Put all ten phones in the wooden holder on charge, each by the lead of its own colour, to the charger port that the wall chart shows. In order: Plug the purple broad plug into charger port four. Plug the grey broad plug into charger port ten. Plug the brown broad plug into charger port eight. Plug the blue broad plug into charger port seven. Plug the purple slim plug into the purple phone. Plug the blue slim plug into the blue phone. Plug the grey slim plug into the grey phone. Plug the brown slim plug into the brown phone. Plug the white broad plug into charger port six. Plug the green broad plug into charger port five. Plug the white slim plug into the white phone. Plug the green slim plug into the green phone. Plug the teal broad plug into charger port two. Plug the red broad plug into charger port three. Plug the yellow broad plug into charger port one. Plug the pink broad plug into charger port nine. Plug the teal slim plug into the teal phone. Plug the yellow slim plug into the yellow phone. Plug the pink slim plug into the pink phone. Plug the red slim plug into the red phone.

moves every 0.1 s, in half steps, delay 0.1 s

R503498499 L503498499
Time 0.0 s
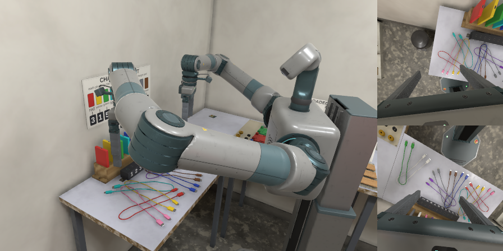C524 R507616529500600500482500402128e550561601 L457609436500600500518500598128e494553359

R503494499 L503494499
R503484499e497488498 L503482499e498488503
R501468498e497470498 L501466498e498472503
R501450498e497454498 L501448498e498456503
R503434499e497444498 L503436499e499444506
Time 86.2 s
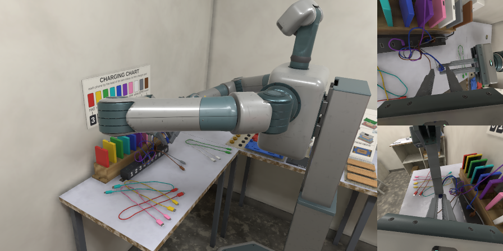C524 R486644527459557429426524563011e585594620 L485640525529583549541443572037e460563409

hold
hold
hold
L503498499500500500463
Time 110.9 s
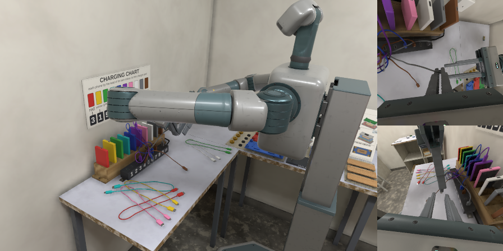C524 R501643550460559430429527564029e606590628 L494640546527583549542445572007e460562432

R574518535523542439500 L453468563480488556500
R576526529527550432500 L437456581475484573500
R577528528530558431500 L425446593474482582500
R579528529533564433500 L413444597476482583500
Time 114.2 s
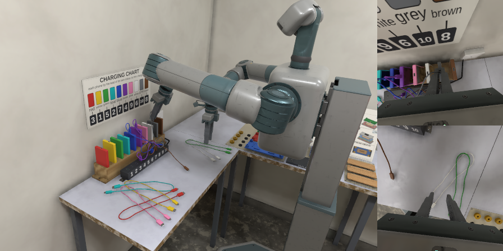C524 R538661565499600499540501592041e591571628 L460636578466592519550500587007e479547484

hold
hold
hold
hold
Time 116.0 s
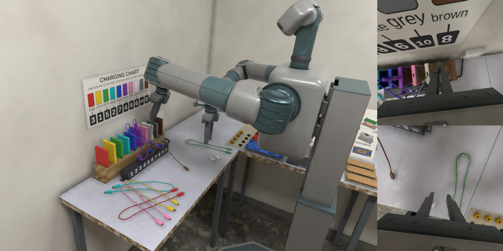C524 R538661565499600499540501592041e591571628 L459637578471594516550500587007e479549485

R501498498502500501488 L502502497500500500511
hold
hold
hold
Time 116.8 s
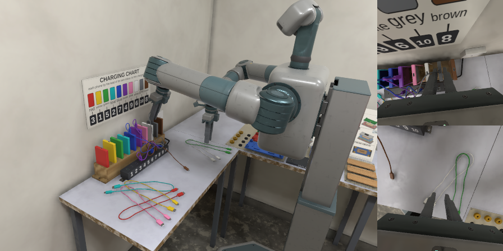C524 R538660566499600500540500592029e591571628 L460637578471594516550500587018e479549485

L544434470500500500508
L566432453
R496500488500502500500 L582446430499500497500e483438450
R489502472 L583460405501500494500e472442430
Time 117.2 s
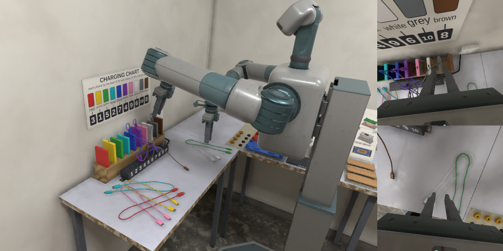C524 R538661566499600500540500592029e591571628 L467627574471594517550500587026e478541481

R473504444500506500500 L569474378504502489500
R453508411501510498500 L545484355507502485500
R437512383501514498500e372532433 L527488339509502482500
R425514364501516498500e356534413 L516490330508502479500
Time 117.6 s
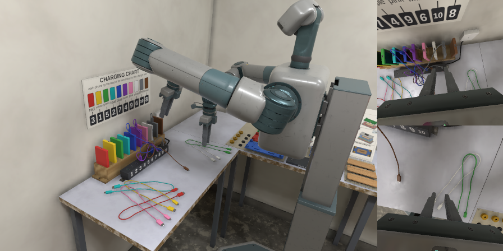C524 R533662557499600500543500590029e583573625 L477623556475595520550495586026e472533467

R422514355500518500512e355534399 L514490329509502477500
R421514352502518501500 L514490329508502479500
R429518362502516501500 L514488329508502479500e476512303
R439522380500512500500 L513490328508502479500e489520297
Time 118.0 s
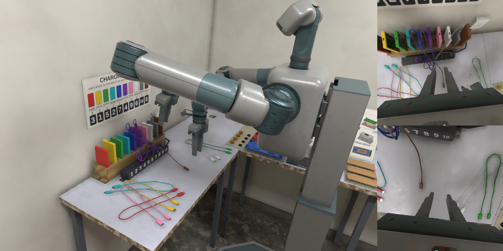C524 R520664535500600501552499585041e561578610 L478621529486596525550485585026e464532439

R454522409499508502500 L512490330508502479500e504524295
R473520444 L513490335510502480500e519534294
R487512471 L512492356509500482500e529532317
L512492383507500485500
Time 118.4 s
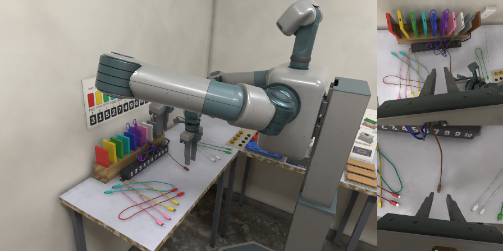C524 R513668520501600501556499583041e548583596 L480620503496595531549475583026e464534406

L509496419
L506498455
L505498480499500497500
R502500501
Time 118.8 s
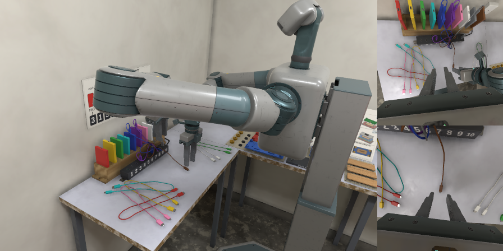C524 R513668520500600500556500583041e547584595 L481619490501594533548471583026e468538386

hold
L503498499
hold
hold
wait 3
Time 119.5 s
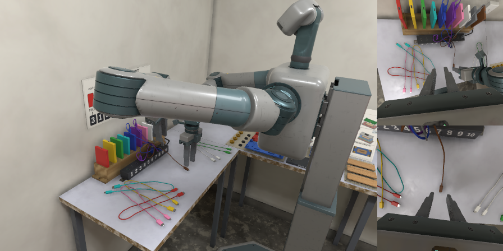C524 R513668520500600500556500583041e547584595 L481619489502594533547470583026e469538385

R505498503 L502498504
L504498505
hold
hold
hold
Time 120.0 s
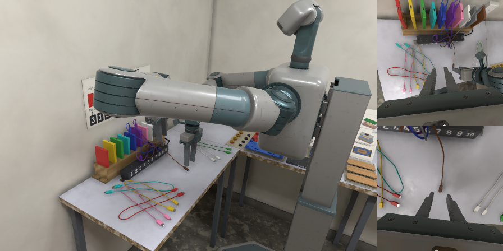C524 R513668520500600500556500583041e547584595 L481619490501594533547470583026e468538385

R502498501
hold
R502500501500502500483
R502508501 L505498503501502498500
R502520501 L506500506503502495500
R500536500500502500500 L509502512505502491500
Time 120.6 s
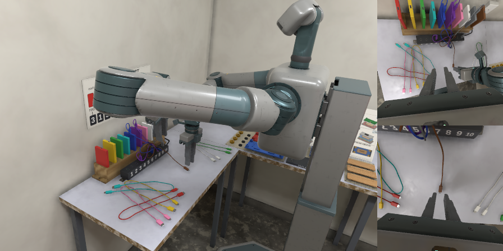C524 R513669520500600500556500583024e547584595 L481619490502594533548470583026e468538385

R500548500 L510504518507502488500
R498548499500504500500 L513506524508504486500
R500542500 L514506527511504486500
R503528499 L516506528511504486500
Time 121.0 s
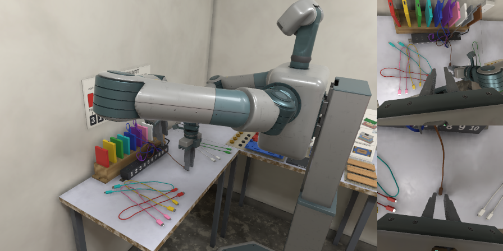C524 R512676520501600500557499582024e548588594 L482620493509593536547464581026e468541385

R502516501 L516506528512504484500
L517506526512504484500
R503502499500500500475 L516506528512504484500
L516506528512504484500
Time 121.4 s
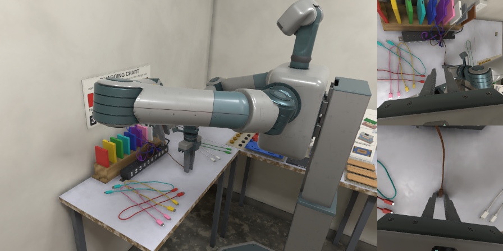C524 R512679520500600500558499581011e548591594 L485622497519589542545454577026e467546386

R503496499 L514504527512504484500
R502486501 L513504524511504486500
R502472501499498502500 L511502521509502489500e496518507
R500450504495492504500 L510502515507502492500e497510505
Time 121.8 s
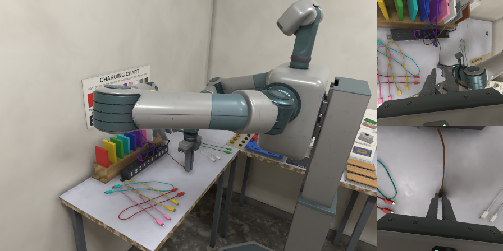C524 R512678520500600500558499582011e548590594 L486623501527584547542446573026e466550386

R495434509490484508500
R484428519481466516500e538452558
R477430526472450523500
R470436534464434532500
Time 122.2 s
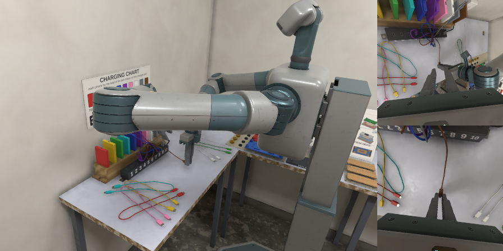C524 R511669521496600494548507587011e550586598 L487623502528583548542444572026e466550387

R466438538461426542500 L503500502
R462438540463424550500 L508502507
R461438542464424556500e618494580 L513504517
R461440542468428560500e613498568 L526514539
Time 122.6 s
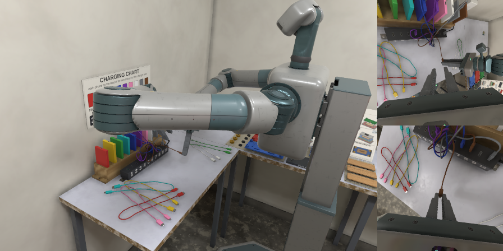C524 R505659527482594470507532595011e565581613 L487623503528583548542444572026e466550387

R464442541472432562500e608504558 L538522560
R465442542474438566500e599512545 L548532580
R467444539479444567500e592530534 L550538591
R467446536480450568500e585560518 L541540590
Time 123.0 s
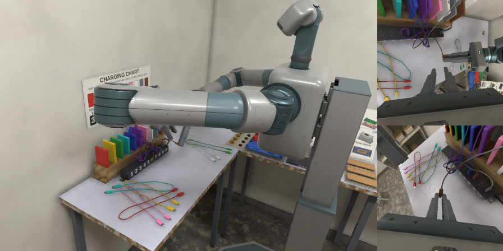C524 R498649534467576444456540581011e586582624 L493628514528583548542444572026e462550400

R466454529484454565500e570578505 L526542581
R467466515487464557500 L508540568
R472484500491474541500 L494538552
R478496489493486526500 L489530538
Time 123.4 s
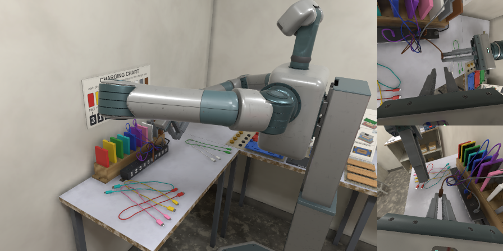C524 R494644538460561432431529566011e594590625 L496634525529583548542444572026e460552412

R487502487497492512500 L490520524
R495502490 L494510513
L499504506
hold
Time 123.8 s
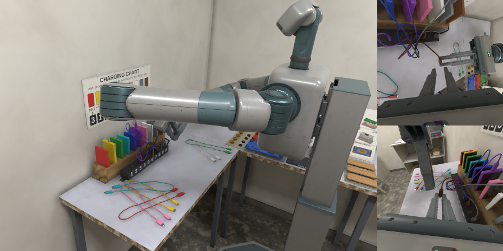C524 R491644536459557429426525563011e594596623 L494637530529583548542444572026e460555417

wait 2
L501498498
hold
L502498497
R500498496 L500498496
L500498496
hold
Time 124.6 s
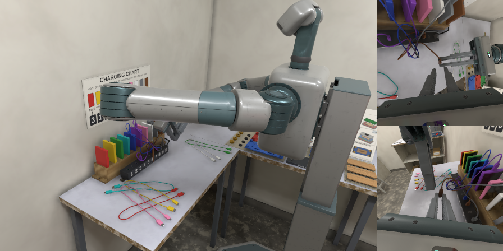C524 R491644536459557429426525562011e594596623 L494637530528583548542444572026e460556417

hold
hold
L499500502
L496502507
L488506516
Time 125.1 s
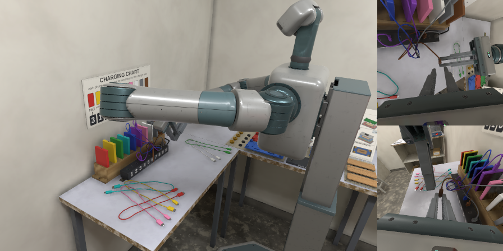C524 R491644536459557429426525562011e594596623 L494637530528583548542444572026e460556417

L482510522
L481512524
L481512524
L487508518
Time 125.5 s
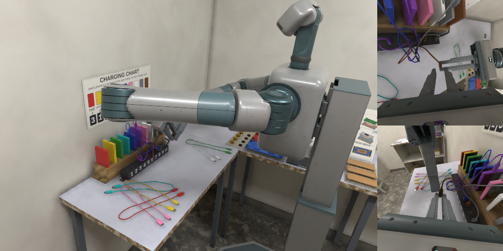C524 R491644536459557429426525562011e594596623 L491639533528583548542444572026e459557420

L490506513
hold
hold
hold
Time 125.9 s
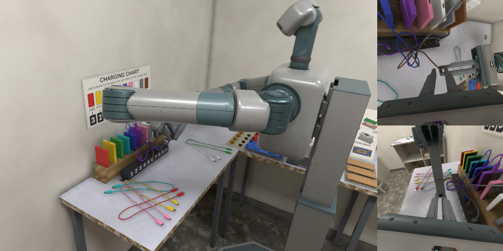C524 R491644536459557429426525562011e594596623 L489640535528583548542444572026e459559422

L503498499500500500474
hold
L502500497500500500500
hold
